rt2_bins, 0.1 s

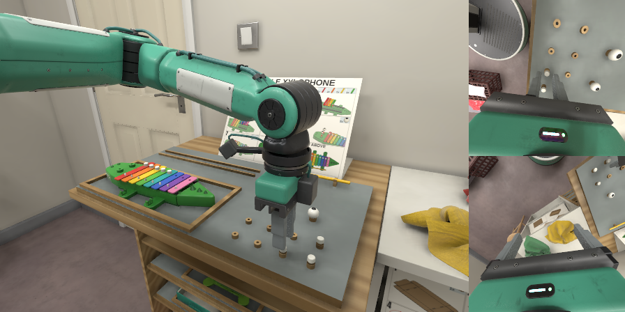R 577 -155 281, 0 0 -100, 10 100 0, 110. L 477 108 59, 0 0 -100, 96 29 0, 23. Base. Camera 197 -109 336, 60 72 -36, 76 -65 -4

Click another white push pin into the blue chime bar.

0 128 128 128 128 128 128 0 128 128 124 128 128 128 201 128 128 128
